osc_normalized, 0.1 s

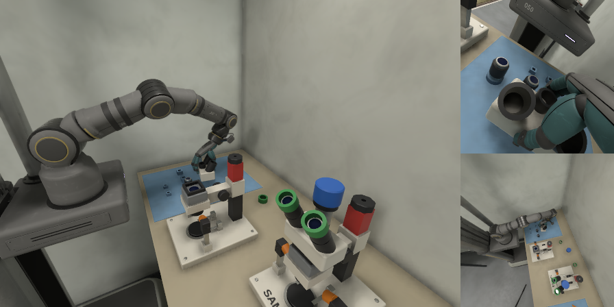R 469 57 850, -2 -18 -98, -98 21 -2, 49, tips 13 9 105, 18 70 106, 3 71 105. Base. Camera 219 -658 1284, 40 80 -44, 89 -45 -1

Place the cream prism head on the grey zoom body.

[-0.008, -0.022, 0.055, 0.010, -0.030, -0.115, 0.14, 0.000, 0.000, 0.000, 0.000, 0.000, 0.000, 0.000, 0.000, 0.000, 0.000, 0.000, 0.000]
